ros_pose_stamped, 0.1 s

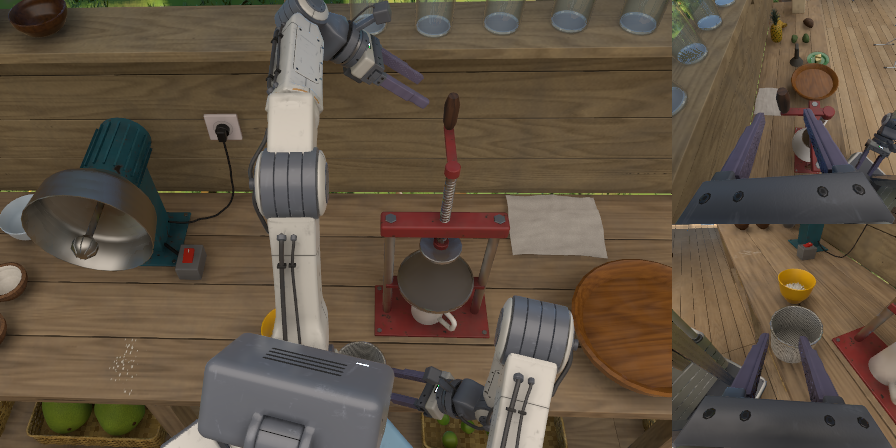R 456 181 140, -31 78 -54, 93 37 0, 42. L 707 407 613, 63 -44 -64, -57 -82 0, 54. Camera 116 -162 1292, 35 50 -79, 78 -62 -5
right_pose: {position: {x: 0.4558, y: 0.1805, z: 0.1403}, orientation: {x: -0.491, y: -0.728, z: -0.269, w: 0.396}}
right_gripper: {position: 0.0415}
left_pose: {position: {x: 0.7074, y: 0.4074, z: 0.6126}, orientation: {x: 0.865, y: -0.270, z: 0.404, w: 0.129}}
left_gripper: {position: 0.0543}

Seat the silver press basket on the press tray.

right_pose: {position: {x: 0.4344, y: 0.1814, z: 0.1471}, orientation: {x: -0.477, y: -0.734, z: -0.262, w: 0.406}}
left_pose: {position: {x: 0.7075, y: 0.4074, z: 0.6126}, orientation: {x: 0.865, y: -0.270, z: 0.404, w: 0.128}}
